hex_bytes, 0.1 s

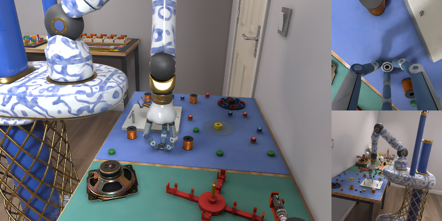R -8 455 698, -1 100 0, 95 1 31, 25, tips 0 -20 148, 19 11 147, -18 11 148. Base. Camera 471, 1 44 90, 100 -1 0

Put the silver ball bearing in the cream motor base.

800800800800800800F1D80083A7E37B47DA7D88517D77DA800800800
